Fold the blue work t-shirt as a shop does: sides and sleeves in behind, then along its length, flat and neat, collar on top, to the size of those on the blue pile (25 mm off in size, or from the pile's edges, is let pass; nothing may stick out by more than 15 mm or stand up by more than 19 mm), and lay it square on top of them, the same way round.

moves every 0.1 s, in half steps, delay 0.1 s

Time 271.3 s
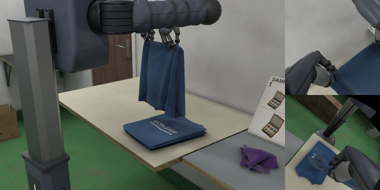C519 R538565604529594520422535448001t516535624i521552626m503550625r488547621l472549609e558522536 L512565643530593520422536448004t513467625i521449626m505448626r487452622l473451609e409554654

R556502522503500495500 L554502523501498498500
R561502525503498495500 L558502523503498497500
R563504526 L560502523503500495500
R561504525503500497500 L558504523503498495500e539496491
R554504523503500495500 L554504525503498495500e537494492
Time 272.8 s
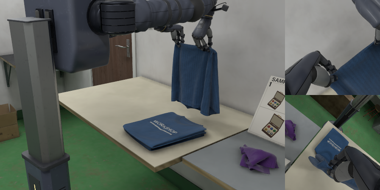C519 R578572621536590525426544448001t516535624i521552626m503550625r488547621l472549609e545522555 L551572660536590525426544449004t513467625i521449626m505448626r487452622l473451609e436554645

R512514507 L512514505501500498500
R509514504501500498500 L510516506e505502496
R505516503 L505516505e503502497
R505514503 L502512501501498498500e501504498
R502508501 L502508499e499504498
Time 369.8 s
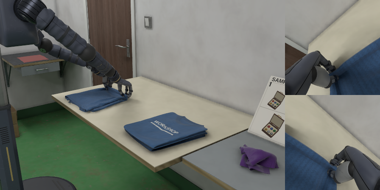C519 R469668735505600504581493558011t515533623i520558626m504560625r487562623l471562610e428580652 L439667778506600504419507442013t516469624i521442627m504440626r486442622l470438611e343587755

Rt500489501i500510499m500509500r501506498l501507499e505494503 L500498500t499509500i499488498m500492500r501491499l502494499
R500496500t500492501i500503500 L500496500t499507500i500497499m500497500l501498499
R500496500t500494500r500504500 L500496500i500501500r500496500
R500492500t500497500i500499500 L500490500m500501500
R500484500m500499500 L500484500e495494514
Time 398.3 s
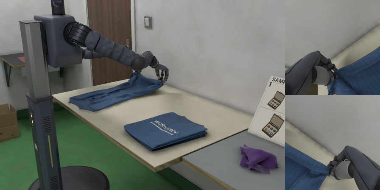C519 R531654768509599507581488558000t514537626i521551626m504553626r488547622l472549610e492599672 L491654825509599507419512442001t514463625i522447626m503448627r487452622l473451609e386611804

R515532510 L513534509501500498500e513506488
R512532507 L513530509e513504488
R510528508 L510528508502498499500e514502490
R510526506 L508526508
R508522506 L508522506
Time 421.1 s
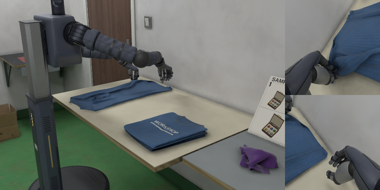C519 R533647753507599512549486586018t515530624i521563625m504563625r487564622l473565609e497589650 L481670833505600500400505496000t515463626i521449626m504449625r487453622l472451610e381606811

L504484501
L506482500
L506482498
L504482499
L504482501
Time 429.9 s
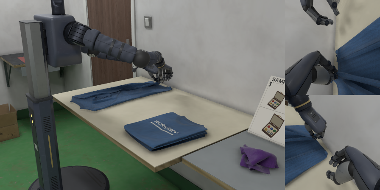C519 R533647753507599512549486586018t515530624i521563625m504563625r487564622l473565609e497588650 L526662796538589526417520552000t515463626i521449626m504449626r487453622l472451610e414602787

L505518495
L505518495501498498500
L505516495501498496500
L503510497501500498500
hold
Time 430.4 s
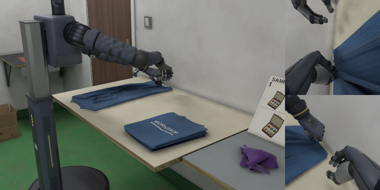C519 R533647753507599512549486586018t515530624i521563625m504563625r487564622l473565609e497588650 L527667795540587528417522551000t515463626i521449626m504449626r487453622l472451610e416603782

L500500500
hold
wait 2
L495490504499500502500
L489482507497502505500
L486480510497502505500
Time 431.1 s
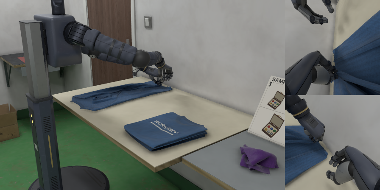C519 R533647753507599512549486586018t515530624i521563625m504563625r487564622l473565609e497588650 L526665796538588527417520551000t515463626i521449626m504449626r487453622l472451610e414603785

L486482508497502505500e486494531
L486482508497502505500
L488480509497502505500
L488482509498502507500
L487484512498502507500
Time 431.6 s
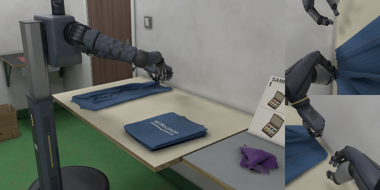C519 R533647753507599512549486586018t515530624i521563625m504563625r487564622l473565609e497589650 L523660798534591525417517553000t515463626i521449626m504449626r487453622l472451610e411602792

L485486512497502505500
L487484514497500503500
L487484512497500503500
L485486514497502505500
L487486514
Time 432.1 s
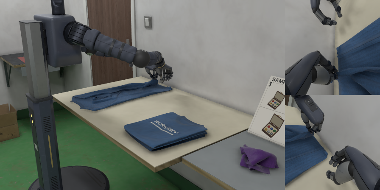C519 R533647753507599512549486586018t515530624i521563625m504563625r487564622l473565609e497589650 L519656801531593522417515553000t515463626i521449626m504449626r487453622l472451610e408600797

L487486514499502504500
L485488514497502505500
L486488516497502503500
L484490517497502505500
L486488516
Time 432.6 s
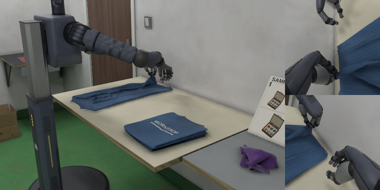C519 R533647753507599512549486586018t515530624i521563625m504563625r487564622l473565609e497589650 L515653806527594519417513554000t515463626i521449626m504449626r487453622l472451610e405599800

L486488518499500504500
L486490518497500505500
L492494510
hold
hold
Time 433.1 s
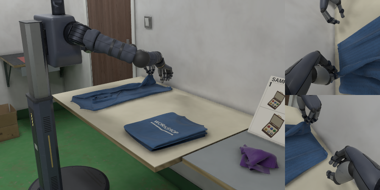C519 R533647753507599512549486586018t515530624i521563625m504563625r487564622l473565609e497589650 L512651809525595518417512554000t515463626i521449626m504449626r487453622l472451610e404598802

hold
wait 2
L506502490
L512506482501500498500
L513508480
L514510482501500498500
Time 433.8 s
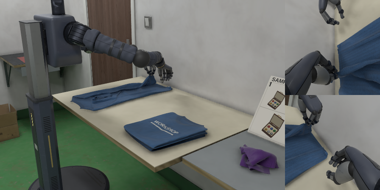C519 R533647753507599512549486586018t515530624i521563625m504563625r487564622l473565609e497589650 L514652806526595518417512554000t515463626i521449626m504449626r487453622l472451610e406598801

L514510482
L512512482502502499500
L510512485503500497500
L511512487
L509512487501500498500
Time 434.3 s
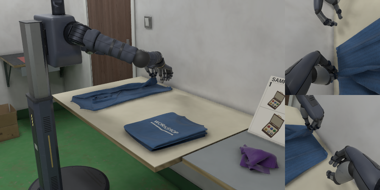C519 R533647753507599512549486586018t515530624i521563625m504563625r487564622l473565609e497589650 L518655802528594520417513555000t515463626i521449626m504449626r487453622l472451610e409599797

L509512487
L507516488501500498500
L508516490503500497500
L508516490
L508516490501500498500
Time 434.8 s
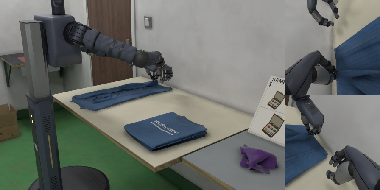C519 R533647753507599512549486586018t515530624i521563625m504563625r487564622l473565609e497589650 L520659798530593522418513555000t515463626i521449626m504449626r487453622l472451610e411601793

L508518490501500498500
L508518492501500498500
L508520490501500498500
L506522492501500498500
L506522492501500498500
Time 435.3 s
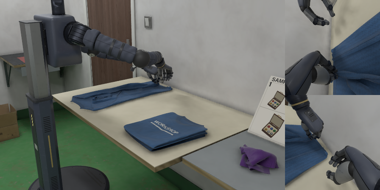C519 R533647753507599512549486586018t515530624i521563625m504563625r487564622l473565609e497589650 L522665796532592523418515556000t515463626i521449626m504449626r487453622l472451610e414602788

L505520495503500497500
L501512498
hold
hold
L500500500
Lt503476491l500499500
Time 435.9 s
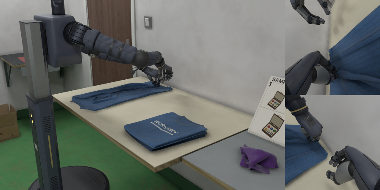C519 R533647753507599512549486586018t515530624i521563625m504563625r487564622l473565609e497589650 L523668795533591524418515556000t515463626i521449626m504449626r487453622l472451610e415602785

Lt502483494i500507497m500502498r500496500l500496500
L501500498t501496497i500497499m500494499r500490501l499490500
Lt500505499i500489501m500490500r500487501l501489500
Lt500506499i500488500m500489500r501491500l500489500
Lt500508500i500488499r500493499l500492500
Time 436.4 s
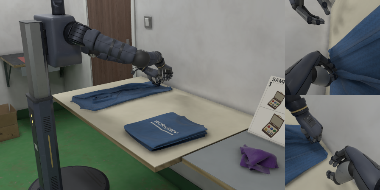C519 R533647753507599512549486586018t515530624i521563625m504563625r487564622l473565609e497589650 L523668795533591524418515556010t515465624i521441626m504440625r487441623l472440610e415602785

L500498500t500504500i500496499m500497500r500496499l500495500
L500494500t500501500
L500488500i500502500
L500482500
L499478502
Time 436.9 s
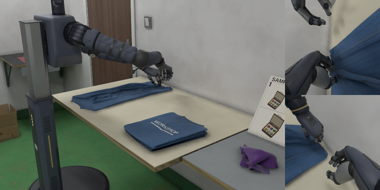C519 R533647753507599512549486586018t515530624i521563625m504563625r487564622l473565609e497589650 L523665795533591524418515556017t515469624i521438625m504437625r487437622l472435610e414602786

L497476503
L496478501
L495482504498500501500
L494484508497500503500
L491486513497500505500e495488518
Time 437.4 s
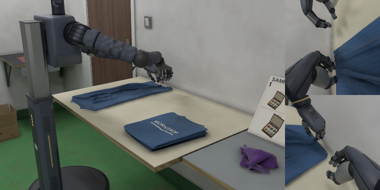C519 R533647753507599512549486586018t515530624i521563625m504563625r487564622l473565609e497589650 L522660796532592523418515556017t515469624i521438625m504437625r487437622l472435610e412601791

L485488514497500503500
L481488520497500503500
L477490523497500505500
L478490525497500503500
L477492523497500503500
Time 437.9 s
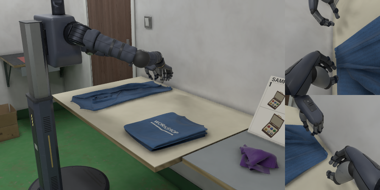C519 R533647753507599512549486586018t515530624i521563625m504563625r487564622l473565609e497589650 L517657801529593521418513555017t515469624i521438625m504437625r487437622l472435610e407600797

L483496515
hold
hold
hold
hold
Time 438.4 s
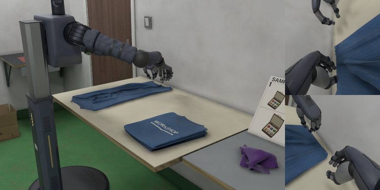C519 R533647753507599512549486586018t515530624i521563625m504563625r487564622l473565609e497589650 L515656803528594520418513555017t515469624i521438625m504437625r487437622l472435610e406601799

L502514506497494503500
L503526510495486505500
L505530509493484506500
L504526505493486504500
L504522505495486504500
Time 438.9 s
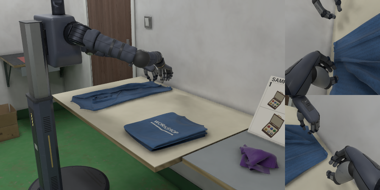C519 R533647753507599512549486586018t515530624i521563625m504563625r487564622l473565609e497589650 L515662805522596518412512545017t515469624i521438625m504437625r487437622l472435610e409601795

L503520503495486505500
L503516503493486506500
L502514501493486504500
L504512499497490503500
L506510492
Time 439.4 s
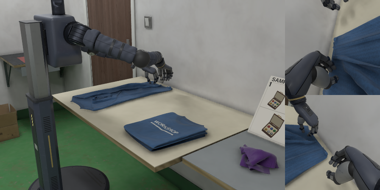C519 R533647753507599512549486586018t515530624i521563625m504563625r487564622l473565609e497589650 L516667805516598515406510534017t515469624i521438625m504437625r487437622l472435610e413600791

L507506488
L507504488
L509502487
L509502489
L507500488
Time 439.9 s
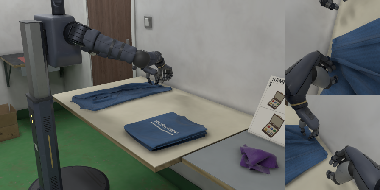C519 R533647753507599512549486586018t515530624i521563625m504563625r487564622l473565609e497589650 L518668802516598515406510533017t515469624i521438625m504437625r487437622l472435610e416599787

L507500488
L506500490
L508498490
L507500488e509490495
L507500488e507490496
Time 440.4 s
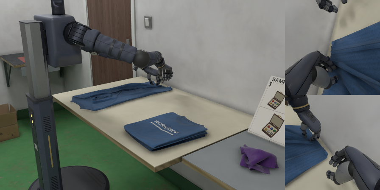C519 R533647753507599512549486586018t515530624i521563625m504563625r487564622l473565609e497589650 L520668799516598515406510533017t515469624i521438625m504437625r487437622l472435610e418597785

L506500490e507494494
L507500488e508494490
L507500488e508492490
L506500486e506494492
L505500488e506496492
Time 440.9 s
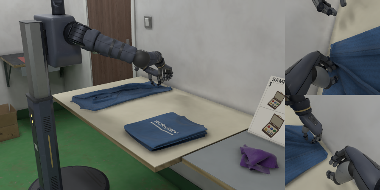C519 R533647753507599512549486586018t515530624i521563625m504563625r487564622l473565609e497589650 L522668796516598515406510533017t515469624i521438625m504437625r487437622l472435610e420596783

L506500490e506496490
L505500488e508496490
L506498486e508494490
L507498488
L505500488
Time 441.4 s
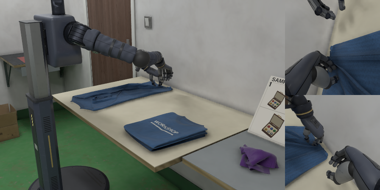C519 R533647753507599512549486586018t515530624i521563625m504563625r487564622l473565609e497588650 L524668792516598515406510533017t515469624i521438625m504437625r487437622l472435610e423594780

L507500488
L507500488
L506498486
L506498486
L505496488
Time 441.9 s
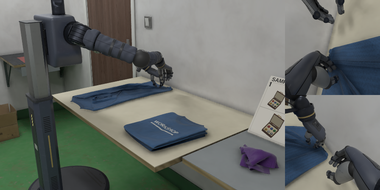C519 R533647753507599512549486586018t515530624i521563625m504563625r487564622l473565609e497588650 L526668789516598515406510533017t515469624i521438625m504437625r487437622l472435610e425593775

L506492490
L499490498499492498500
L494488500496486495500
L482488503495484495500
L479482506495482495500
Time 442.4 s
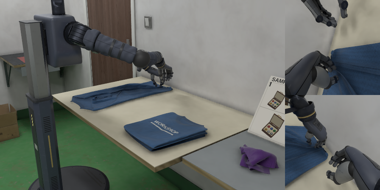C519 R533647753507599512549486586018t515530624i521563625m504563625r487564622l473565609e497588650 L525665788517597515404513525017t515469624i521438625m504437625r487437622l472435610e419595786

L474476509495482495500
L470472510495482495500
L464466514495482497500
L459464517495482497500
L452460523495482495500
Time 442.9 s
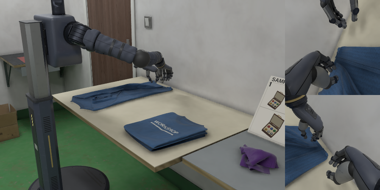C519 R533647753507599512549486586018t515530624i521563625m504563625r487564622l473565609e497588650 L516657792518597514402517508017t515469624i521438625m504437625r487437622l472435610e407596802

L453462525496484495500
L471476516
L490492503498498501500
hold
hold
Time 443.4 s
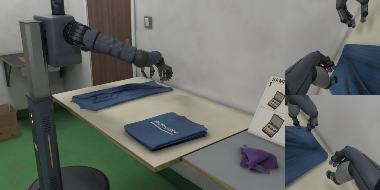C519 R533647753507599512549486586018t515530624i521563625m504563625r487564622l473565609e497588650 L509652795520597514402520500017t515469624i521438625m504437625r487437622l472435610e399596808

hold
hold
L484504500502510506500
L468508498501522512500
L465510499500526515500
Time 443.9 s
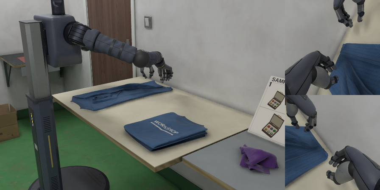C519 R533647753507599512549486586018t515530624i521563625m504563625r487564622l473565609e497588650 L506653795516598513402515508017t515469624i521438625m504437625r487437622l472435610e398594810

L466512497500526515500
L470512496500524515500
L472512495500524515500
L477512498500526515500
L479514498500526516500
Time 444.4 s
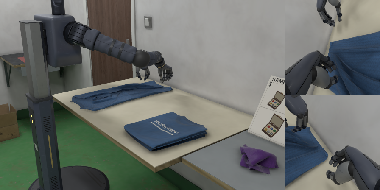C519 R533647753507599512549486586018t515530624i521563625m504563625r487564622l473565609e497588650 L497656794505599511405502532017t515469624i521438625m504437625r487437622l472435610e397590813

L482516497500526516500
L487516497500526515500
L491514496500524515500
L495514497502524514500
L498518499500516508500
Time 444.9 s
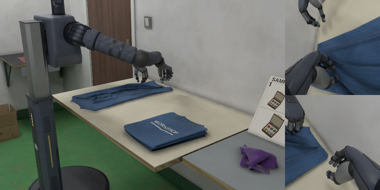C519 R533647753507599512549486586018t515530624i521563625m504563625r487564622l473565609e497588650 L493661793494599511416488554017t515469624i521438625m504437625r487437622l472435610e402590809

L499522496
L499524496
L501522496
L503518495
L502512493
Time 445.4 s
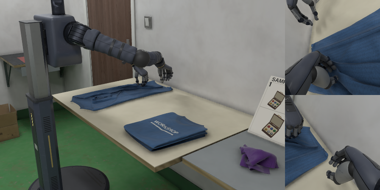C519 R533647753507599512549486586018t515530624i521563625m504563625r487564622l473565609e497588650 L494667792493599511418488556017t515469624i521438625m504437625r487437622l472435610e403593806

L502508493
L502504493
L502500493
L502500491
L504500491
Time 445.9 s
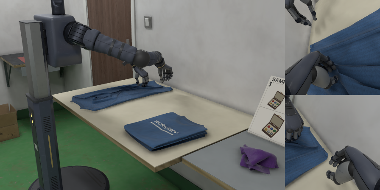C519 R533647753507599512549486586018t515530624i521563625m504563625r487564622l473565609e497588650 L494668790493599511418488556016t515469624i521438625m504438625r487437622l472435610e404594805

L503502489e506494498
L503500489
L505500488
L505500488
L503500487
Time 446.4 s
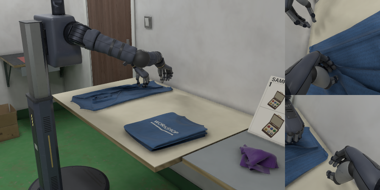C519 R533647753507599512549486586018t515530624i521563625m504563625r487564622l473565609e497589650 L495668787493599511418488556016t515469624i521438625m504438625r487437622l472435610e406593804

L505500486
L505500486
L505500486
L505500486
L505500486
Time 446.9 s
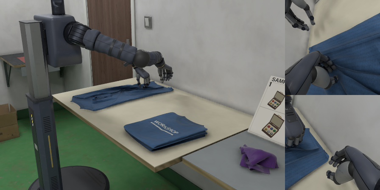C519 R533647753507599512549486586018t515530624i521563625m504563625r487564622l473565609e497589650 L497668783493599511418488556016t515469624i521438625m504438625r487437622l472435610e407593803

L505500486m500499501
L503500487
L503500487
L505500486
L505500486
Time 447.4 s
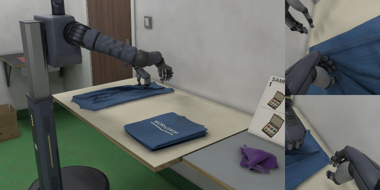C519 R533647753507599512549486586018t515530624i521563625m504563625r487564622l473565609e497589650 L498668779493599511418488556016t515469624i521438625m504438626r487437622l472435610e408593801

L503500487
L503498487
L503494489
L502492491500498500500
L497490497499488496500
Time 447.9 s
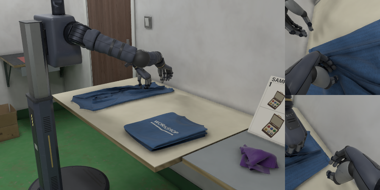C519 R533647753507599512549486586018t515530624i521563625m504563625r487564622l473565609e497589650 L499667776493599511417488555017t515469624i521438625m504437626r487437622l472435610e409593801

L493486504498478492500m500500499
L486480510497474488500
L481476514497474488500
L478472518497474490500e462486537
L475466523497474490500e459486538
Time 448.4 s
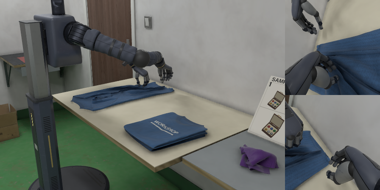C519 R533647753507599512549486586018t515530624i521563625m504563625r487564622l473565609e497588650 L495661779500600508406497535016t515469624i521438625m504437625r487437622l472435610e401591810

L471462531497472490500e450490538
L466458536497472490500
L464454541497474490500
L464456541497476490500
L476472525498484494500
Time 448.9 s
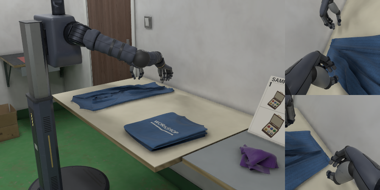C519 R533647753507599512549486586018t515530624i521563625m504563625r487564622l473565609e497589650 L486649789508599507401507510016t515469624i521438625m504437625r487437622l472435610e385589819

hold
hold
L502500499
B499500500
B492500500
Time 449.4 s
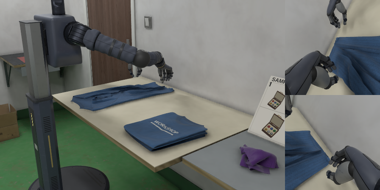C519 R533647753507599512549486586018t515530624i521563625m504563625r487564622l473565609e497589650 L485648790508599507401508508016t515469624i521438625m504437625r487437622l472435610e384589820

B478500500
B463500500
B452500500
B446500500
B444500500
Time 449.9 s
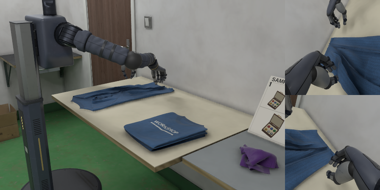C519 R516647741507599512549486586018t515530624i521563625m504563625r487564622l473565609e481588637 L468648778508599507401508508016t515469624i521438625m504437625r487437622l472435610e367589808

B448500500
B457500500
L507506504 B469500500
B484500500
hold
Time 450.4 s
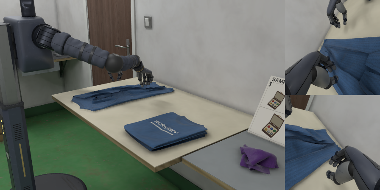C519 R499646728507599512549486586018t515530624i521563625m504563625r487564622l473565609e464589626 L451648765509599507401508508016t515469624i521438625m504437625r487437622l472435610e350589796

hold
hold
hold
hold
hold
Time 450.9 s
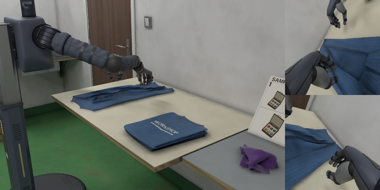C519 R499647729507599512549486586018t515530624i521563625m504563625r487564622l473565609e464589626 L452648766508599507401508508016t515469624i521438625m504437625r487437622l472435610e351589796

hold
hold
hold
hold
R498494499 L498494499
